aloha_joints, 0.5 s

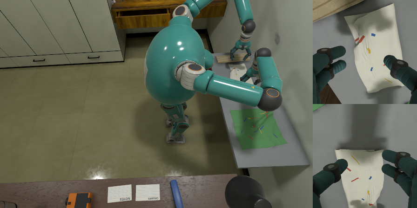R joints 92 55 -77 115 -93 83 79, 420 -116 964, 11 0 -99, -99 0 -11, 50, tips 0 -34 146, 12 33 147, -12 33 147. L joints 123 53 -118 115 -76 51 55, 419 118 954, 9 -4 -99, 94 -33 10, 55, tips 0 37 145, 12 -35 147, -12 -35 147. Torso joints 483. Base. Camera -124 -782 1840, -3 53 -85, 100 -2 -5
[2.143, 0.926, -2.054, 1.999, -1.326, 0.893, 0.966, 0.44, 0.000, 0.037, 0.145, 0.012, -0.035, 0.147, -0.012, -0.035, 0.147, 1.611, 0.966, -1.338, 2.004, -1.621, 1.449, 1.387, 0.39, 0.000, -0.034, 0.146, 0.012, 0.033, 0.147, -0.012, 0.033, 0.147, 0.483, 0.000, 0.000, 0.000]

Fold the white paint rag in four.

[2.070, 0.866, -1.985, 1.892, -1.278, 0.948, 0.624, 0.44, 0.000, 0.037, 0.145, 0.012, -0.036, 0.147, -0.012, -0.036, 0.146, 1.591, 1.036, -1.326, 2.009, -1.598, 1.446, 1.320, 0.39, 0.000, -0.033, 0.145, 0.012, 0.032, 0.147, -0.012, 0.032, 0.147, 0.483, 0.000, 0.000, 0.000]
